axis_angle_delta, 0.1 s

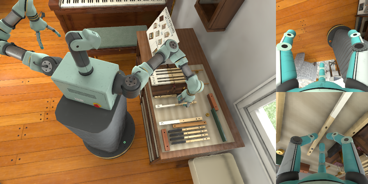R 228 -576 47, 0 0 -100, 91 42 0, 28, tips 0 -22 147, 19 11 146, -19 11 147. L 289 454 300, 0 0 -100, 64 -77 0, 142, tips 0 82 147, 71 -41 147, -71 -41 147. Base. Camera -339 -325 1082, 47 8 -88, 27 -96 5

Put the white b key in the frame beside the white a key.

right position: 0.0 0.0 -2.1; rotation: -0.69 -0.65 -0.32 0.2; gripper: 2.9; thumb: 0.0 0.1 0.0; index: -0.1 0.0 0.0; middle: -0.1 0.1 0.0
left position: 0.0 0.0 0.0
base: 0.0 0.0 0.0
